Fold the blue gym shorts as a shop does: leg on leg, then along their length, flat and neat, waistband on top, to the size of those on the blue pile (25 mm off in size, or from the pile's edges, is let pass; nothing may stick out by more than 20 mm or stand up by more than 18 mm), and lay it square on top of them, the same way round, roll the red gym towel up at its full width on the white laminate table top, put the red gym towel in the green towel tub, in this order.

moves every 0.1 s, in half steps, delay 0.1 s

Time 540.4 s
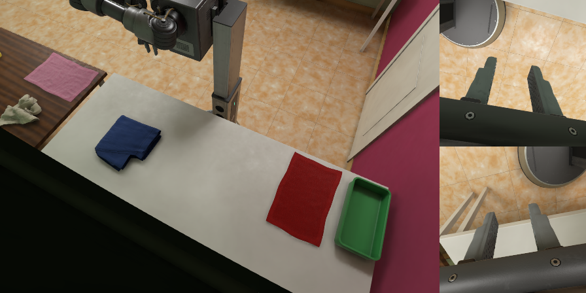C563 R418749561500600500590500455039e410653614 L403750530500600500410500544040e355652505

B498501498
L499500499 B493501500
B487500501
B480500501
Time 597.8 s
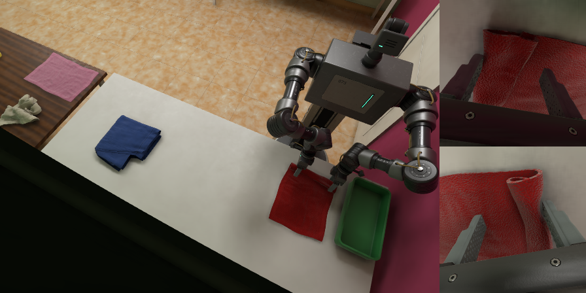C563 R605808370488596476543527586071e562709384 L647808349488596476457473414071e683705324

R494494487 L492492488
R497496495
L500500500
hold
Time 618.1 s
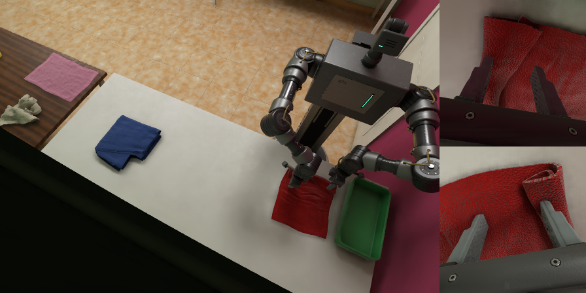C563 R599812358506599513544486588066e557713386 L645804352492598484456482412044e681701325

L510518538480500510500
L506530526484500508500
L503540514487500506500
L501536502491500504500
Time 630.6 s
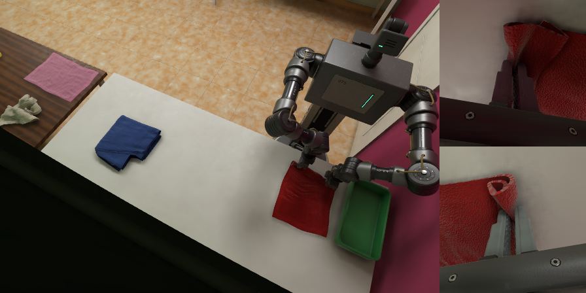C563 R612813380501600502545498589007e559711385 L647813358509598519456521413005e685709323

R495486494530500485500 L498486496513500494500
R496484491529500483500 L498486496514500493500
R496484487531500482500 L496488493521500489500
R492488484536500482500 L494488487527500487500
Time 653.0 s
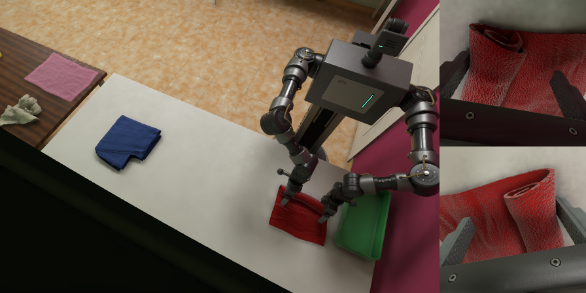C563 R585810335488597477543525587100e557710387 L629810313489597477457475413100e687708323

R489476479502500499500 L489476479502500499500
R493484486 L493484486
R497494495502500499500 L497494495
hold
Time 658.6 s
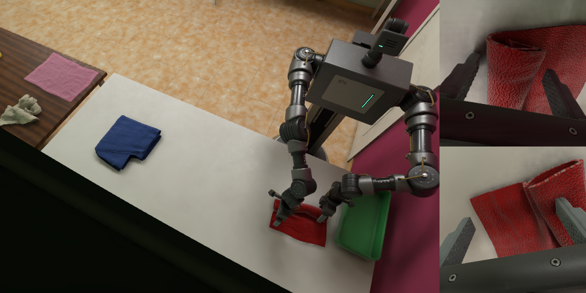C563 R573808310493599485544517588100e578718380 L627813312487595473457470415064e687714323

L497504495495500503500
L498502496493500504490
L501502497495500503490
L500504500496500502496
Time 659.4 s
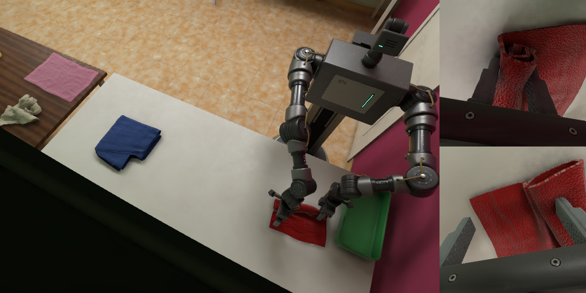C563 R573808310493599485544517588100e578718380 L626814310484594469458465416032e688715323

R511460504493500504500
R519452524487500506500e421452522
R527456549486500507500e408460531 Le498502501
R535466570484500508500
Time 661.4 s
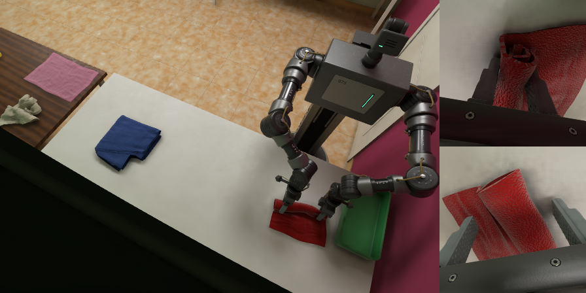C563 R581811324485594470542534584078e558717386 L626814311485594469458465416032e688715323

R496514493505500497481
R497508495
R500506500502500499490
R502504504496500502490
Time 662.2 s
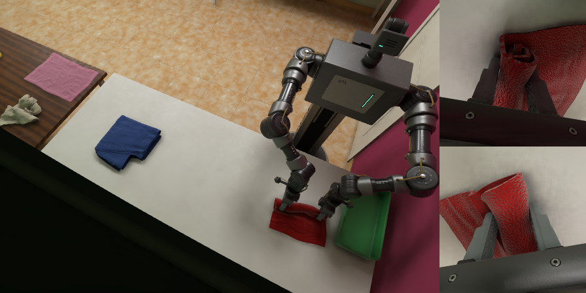C563 R581814324485594469542534584033e558719387 L626814311485594469458465416032e688715323

R501500502500500500497
hold
hold
hold
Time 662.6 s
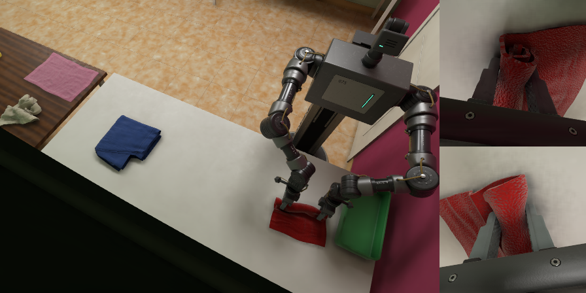C563 R581814324485594469542534584031e558719387 L626814310485594469458465416032e688715323

R510496524511500495500e501488497 L507494510511500495500
R522490547521500489500 L513490522521500489500e494482501
R525490555525500487500 L516490528525500487500
R522494547523500488500 L514494529523500488500
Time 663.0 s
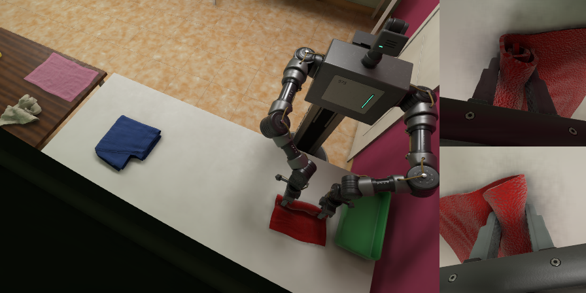C563 R585813331490597480544522587031e557717387 L628813314490597480457477413031e687713323

R519498542522500491500 L514498529521500489500
R520500539521500489500 L514500529521500489500
R522500540521500489500 L514500529521500489500
R522498543521500489500 L515498530521500489500
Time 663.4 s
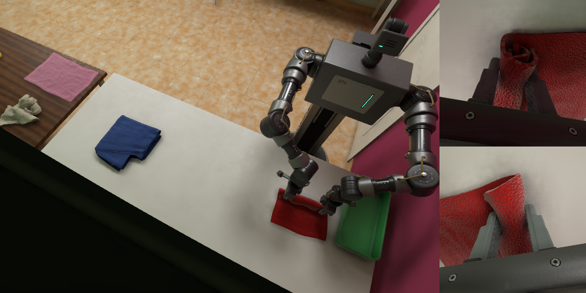C563 R588812339497600493545508589031e557717387 L631812319496600493455492411031e686713323

R523498546525500487500 L520498539525500487500
R526498552532500484500 L525498550532500484500
R528498555536500482500e521496487 L527498554536500482500
R528498555536500482500e524490486 L527498554536500482500
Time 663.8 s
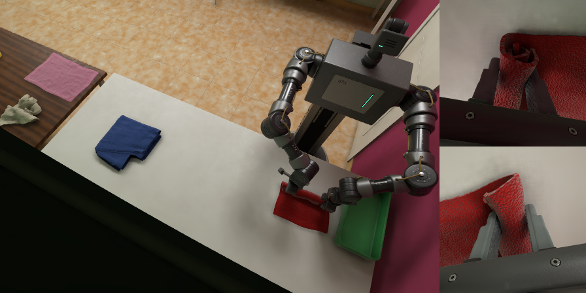C563 R593812348506599512545486588031e558718386 L635812328506599512456514411031e685713324

R526496552536500482500e528492488 L526498552534500483500
R525496550536500482500e531502487 L526496552536500482500
R524496548536500482500e536508487 L525496550536500482500e469504513
R524496548536500482500e538512487 L524496548536500482500e463502516
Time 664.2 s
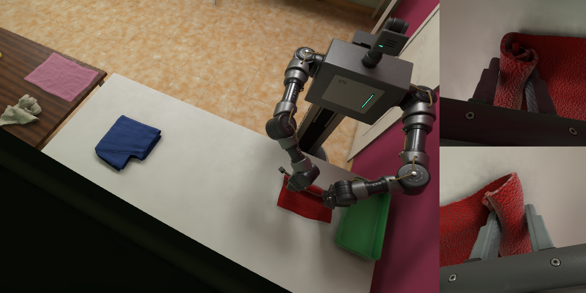C563 R598811359518592536541460582031e563716384 L640811338518591536459540418031e681716325

R523496546534500483500e538512487 L522496545532502484500e462506517
R520496544530500485500e537514488 L521496541530500485500e463512516
R520496539529500486500 L520496539529500486500e464512518
R518498536527500487500 L518496536527500487500e462510519
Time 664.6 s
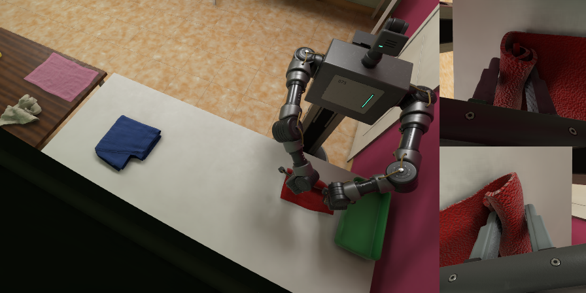C563 R603810369529576558534435568030e573720381 L645811348529577557466564431031e672718329

R512500523518500491500 L512496523518500491500e476510514
L504498509
R501498502
hold
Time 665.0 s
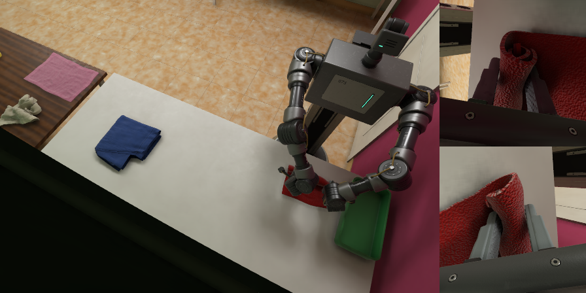C563 R605810372532570563532429563030e577722380 L647810351532571563468571437031e669719331

hold
hold
R495504494489500505510 L496502493489500505509
R491506487479500511520 L493504486479500511519
R489504479471500514500 L489504479471500514500
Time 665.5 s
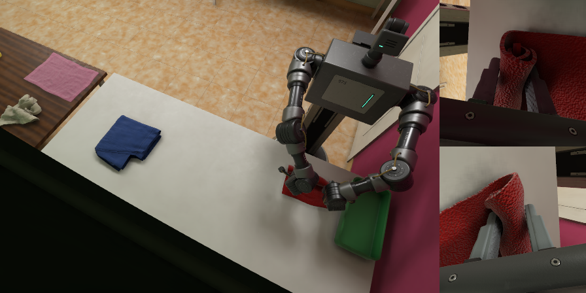C563 R604811371529576558534435568031e572721382 L646811350529576558466565432043e673718329

R489502474468500516530 L487504475468500516518
R487502469466500517500e454470514 L485504470466500517500
R483504466466500517513 L482504464468500516512
R481500462468500516500 L480500461468500516500
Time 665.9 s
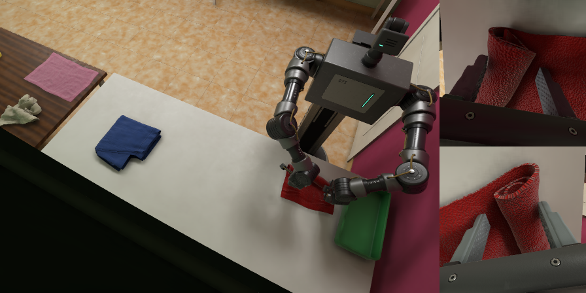C563 R602811366521588542540453579067e564717384 L644811345521588542460547421067e679715326

R481496462470500515510 L480496461468500516511
R480492461470500515500 L481492462470500515500
R481490458469500513510 L480490461470500515510
R478492457471500514500 L478490457471500514500
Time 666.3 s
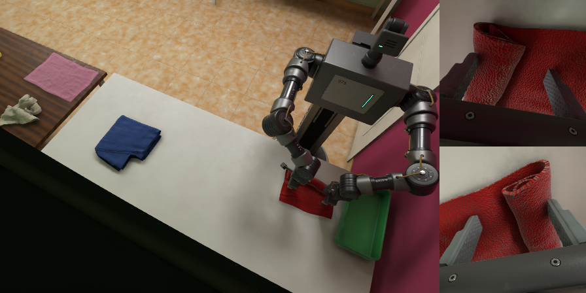C563 R597810357509598519544479587091e558711386 L639810336510598518456521413092e685709323

R479492459473500513500 L479492459473500513500e509480496
R487496475484500508500 L487496473484500508500e504486498
R493498490 Le500494500
hold
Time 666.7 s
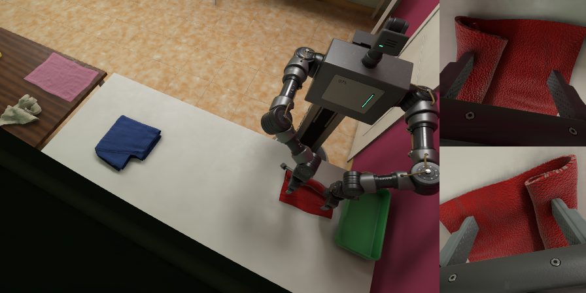C563 R594809351503600506545493589091e557709386 L636809330503600506455507411092e686707323

R500498500
hold
L500500500
R500498500500500500492 L500496500500500500492
R498482496498500501500 L498482496498500501500
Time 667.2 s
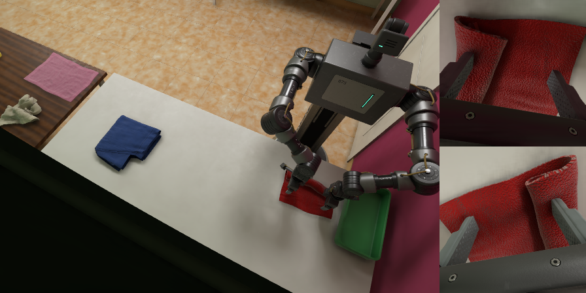C563 R594809351503600507545493589091e557709386 L636809330503600506455507411092e686707323

R496466488496500502476 L495466489496500502476
R489460461493500504500 L487460464493500504500
R484470432493500504480 L481468440491500504482
R481486413493500504500e550492479 L477488427493500504500
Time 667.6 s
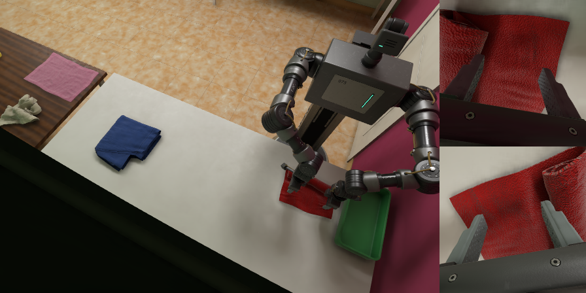C563 R592802344501600503545497589054e559704386 L634802324501600502455503411054e686702323

R483504417495500503500e554504478 L478504430495500503500
R491508446 L486508455
R497504481 L494502483
hold
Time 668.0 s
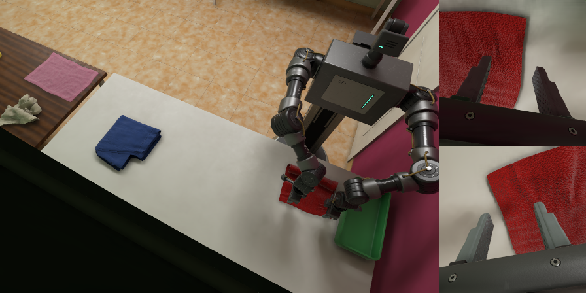C563 R590803332500600501545499589052e567705382 L631803314500600500455500411052e684703324

hold
hold
hold
hold
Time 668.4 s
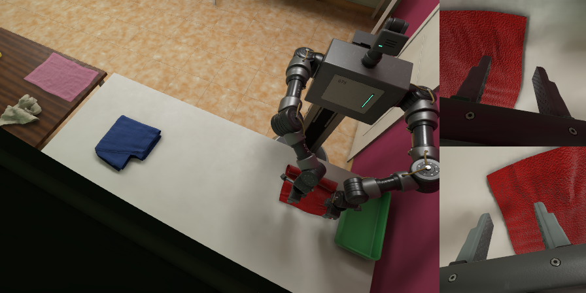C563 R590803332500600500545500589052e567705383 L631802314500600500455500411052e684703324

hold
hold
hold
hold
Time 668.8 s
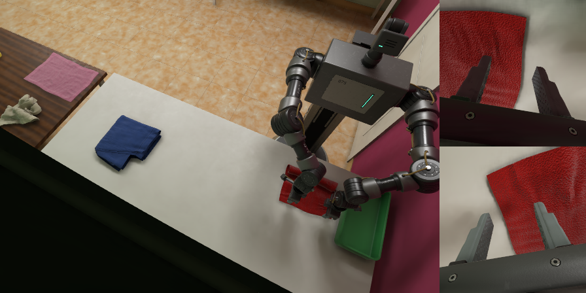C563 R590802333500600500545500589052e567705383 L631802314500600500455500411052e684703324

hold
R487534493500500500486 L520536495500500500486
R476566488500500500484 L533566490500500500484
R479572490 L530572489e513544494
R490550494 L514550493e501528497
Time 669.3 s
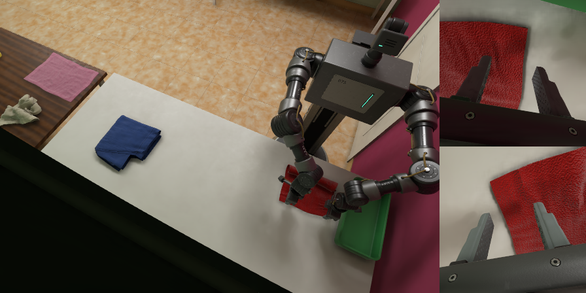C563 R587811331500600501545499589037e568713382 L635811313500600500455500411043e686709323

R497528499 L506528499
R499516503 L502516504
hold
R500506500
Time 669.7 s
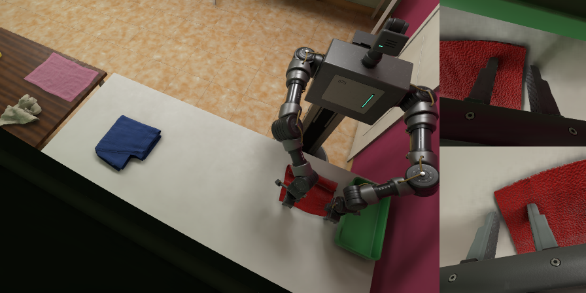C563 R586816331500600500545500589036e569716382 L636816312500600500455500411036e686712323

hold
hold
R498508501507500496497 L500508500509500496497
R500508500516500492495 L500508500516500492495
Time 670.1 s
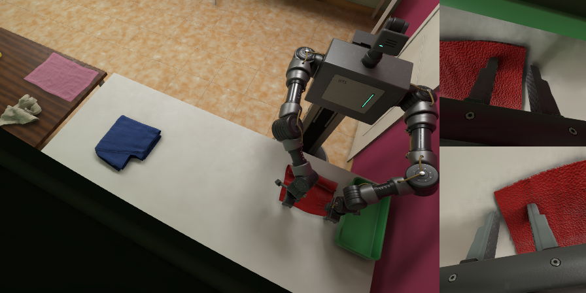C563 R586816331501600501545499589036e570717381 L636816312500600501455501411036e685712323

R501506502513500494495 L501506502513500494500
R501506502505500497495 L501506502505500497494
L501504502
hold
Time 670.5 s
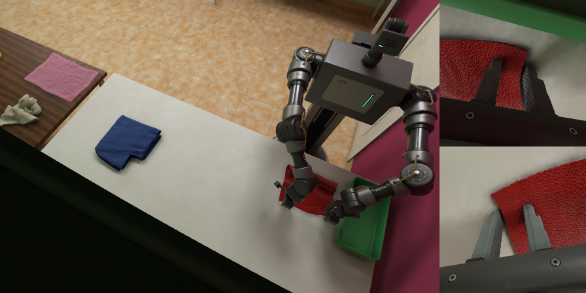C563 R587816331504600508545491589027e574718380 L637816313504600508455509411028e683713324

hold
R500504500500500500495 L500504500500500500495
hold
R500504500500500500495 L500504500500500500495
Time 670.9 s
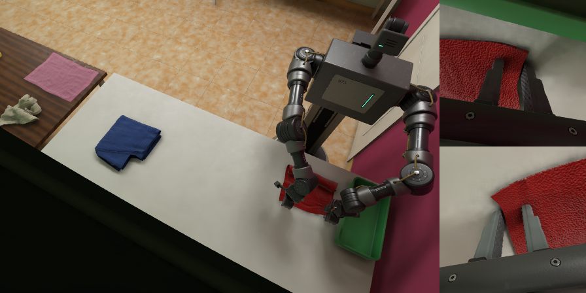C563 R587816331504600508545491589023e574718380 L637816313504600508455509411024e683713324

hold
R500504500500500500495 L498504501500500500495
hold
R500504500500500500495 L500504500500500500495
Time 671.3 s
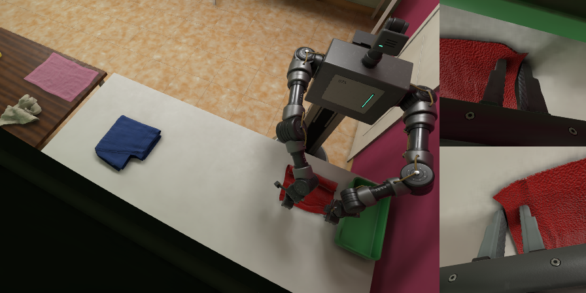C563 R587816331504600508545491589018e574718380 L637816313504600508456509411017e683713324

hold
R501504502500500500495 L500504500500500500496
hold
R501504502500500500496 L500504500500500500497
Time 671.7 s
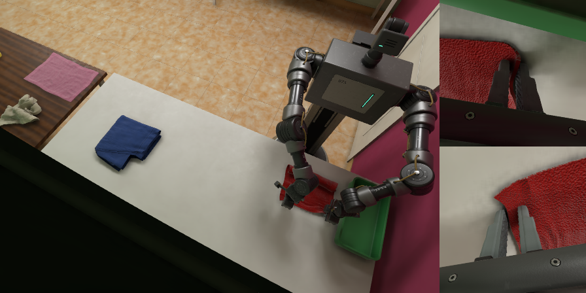C563 R587816331504600507545492589013e574718381 L637816313504600508456509411010e683713324

hold
R500504500502500499496 L500504500500500500497
hold
hold
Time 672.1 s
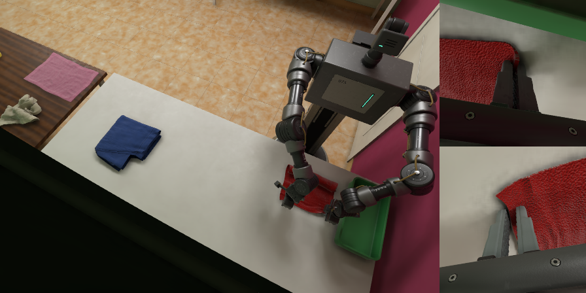C563 R587816331504600508545491589010e574718380 L637816313504600508456509411004e683713324

hold
R499504503501500502497
L500504500500500500505
hold
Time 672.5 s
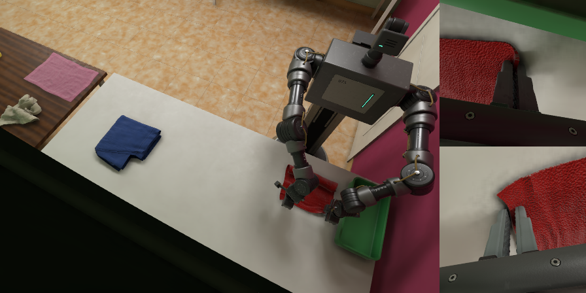C563 R587816331504600508545491589009e574718380 L637816313504600508456509411004e683713324

hold
R500506500500500500497
R500506500500500500505
R498506501500500500505
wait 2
R498504501 L500500500
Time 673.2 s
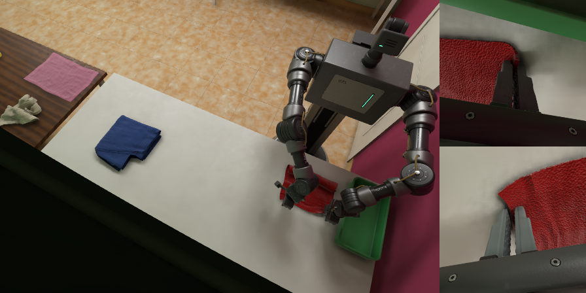C563 R587816331504600508545491589007e574718380 L637816313504600508456509411004e683713324

R499500503 L500496500
R499494503 L501492502
R500490504500500500505 L501488502
R500484504500500500505 L502482504
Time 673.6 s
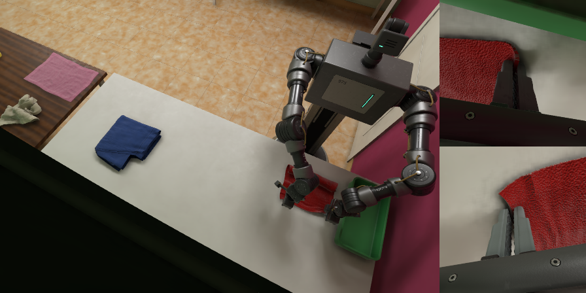C563 R587815331504600508545491589005e574717381 L637815313504600508456509411004e683712324

R502480504500500500505 L502478504
R502484504500500500505 L502484504
R501492502
R500498500500500500505
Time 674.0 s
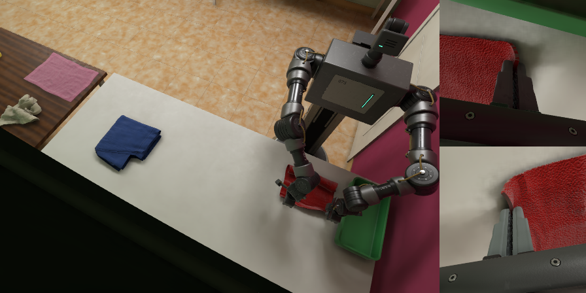C563 R587812332504600508545491589003e571714381 L637812314504600508456509411003e685710323

R500500500
hold
hold
hold
R500470504 L500478509498502496500
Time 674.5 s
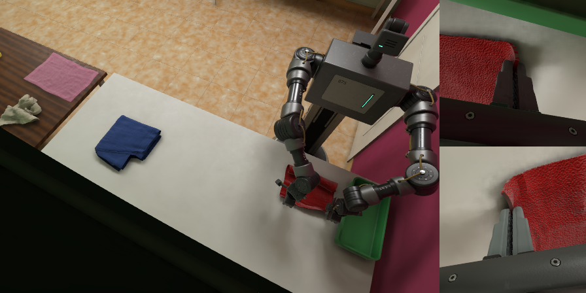C563 R587812332504600508545491589003e571714381 L637812314504600508456509411003e685710323

R500438509 L500454518496502493500
R503414523 L501436529495500489500
R507414541e456428520 L503432537495500489500e488446508
R511414553 L506432544495500489500e491444509
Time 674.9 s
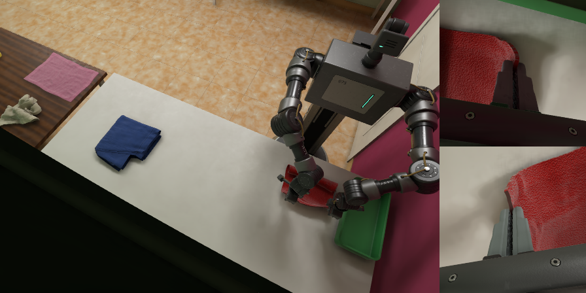C563 R588797336504600507545492589003e564702384 L637801319510599505456508411003e683701324

R517420561 L511436548496500491500e496446509
R524428571500500500500 L517444556496500491500
R531436579498500501500 L522450561495500494500
R537446587498500501500 L527458567495500498500e509448509
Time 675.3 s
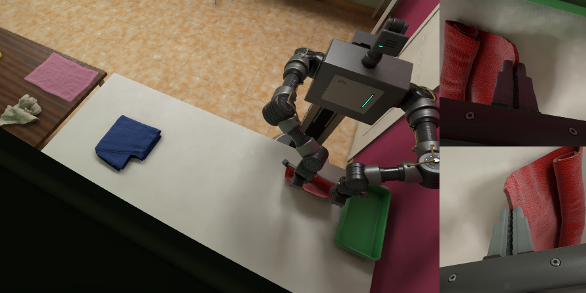C563 R592782350503600506545493589003e554690390 L640789330515599500456507410003e684691326

R539458590498500501500e479454524 L531468570496500500500e511450508
R544474597497500504500e492452520 L533478575496500502500e509468504
R548490599e499468512 L536490576e509488500
R549508598498500501500e504492500 L537504573498502505500e510500497
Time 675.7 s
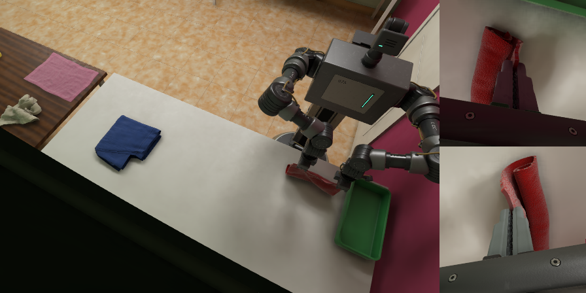C563 R601776369501600503545497589003e551682394 L647784345514599497456504410003e686684327

R547520593498500501500 L536516571500502509500
R544538588496500502500 L532528569502500513500
R539546579 L528534560503500514500
R524532548498500501500 L518524536
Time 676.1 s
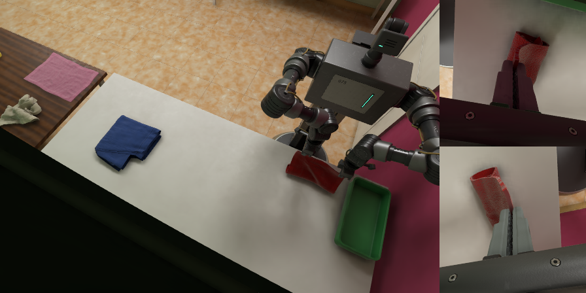C563 R610782387500600500545500589003e555686391 L654789359506600497455500411003e688688325

L509510513
hold
R498500501
hold
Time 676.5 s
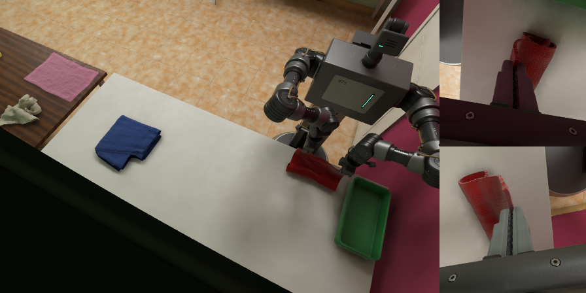C563 R610784389500600500545500589003e556687390 L655790360505600498455500411003e688690325

hold
hold
L499500498
L499500498
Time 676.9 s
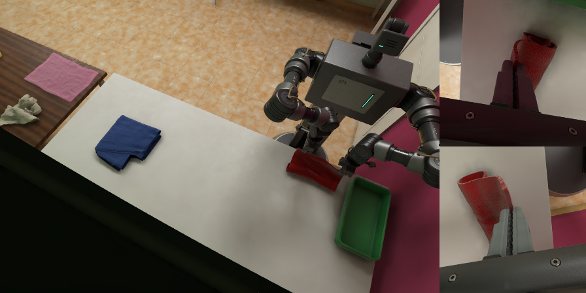C563 R611784389500600500545500589003e556687390 L655790360505600498455500411003e688690325

hold
hold
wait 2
R512534523498500501500 L511524521501500506500
R522566545496500502500 L520550539502500513500
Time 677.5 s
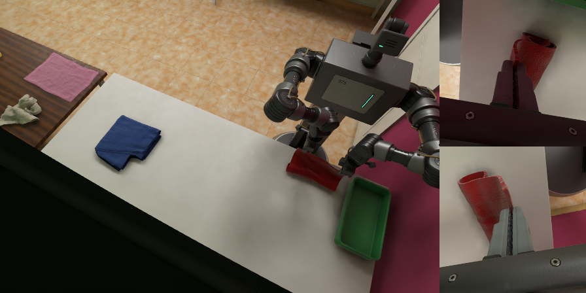C563 R611784389500600500545500589003e557689389 L655790360504600497455500411003e688691324

R525586550495500503500 L522568543499500512500
R519586533493500504500e550580470 L517570529495500507500e466570504
R509584518491500504500e545578478 L509566518491500504500
R499576503491500504500e527572487 L501560506491500504500
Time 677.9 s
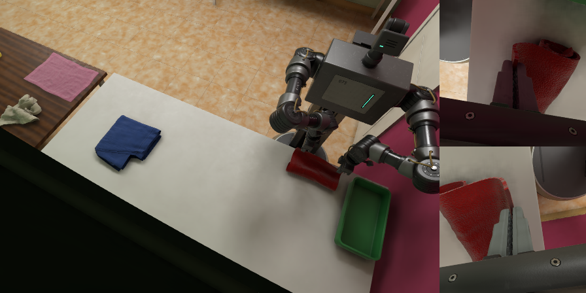C563 R615802397498600496545505589003e567706382 L659804367498600496455495411003e683706324

R494564492493500504500e510562497 L495552494493500504500
R492548484495500503500e497546504 L494542487495500503500
R495530489496500502500e496526502 L497526490496500502500
hold
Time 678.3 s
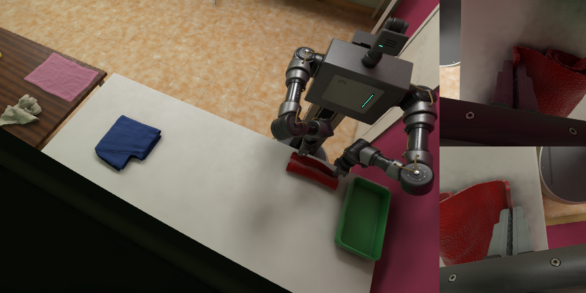C563 R614814396495600492545510589003e568716382 L658814366495599491455490411003e683714324

hold
hold
hold
hold
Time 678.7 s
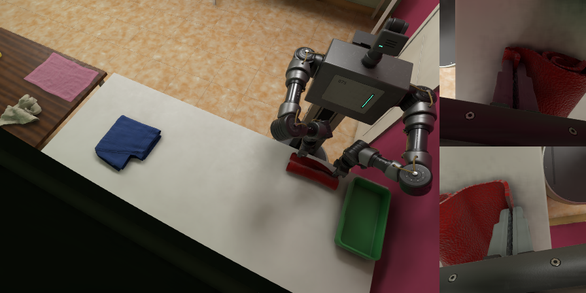C563 R614814396495599491545510589003e568716382 L658814366495599491455490411003e683715324

hold
L498498501
hold
L498500501
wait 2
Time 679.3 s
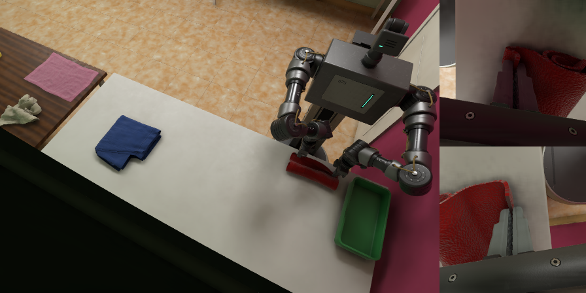C563 R614814396495599491545510589003e568716382 L658814366495599491455490411003e682715324

hold
R502500504 L506500513
R504500509 L512500523
R505500511 L513500525
R505500511500500500513 L510500520500500500513
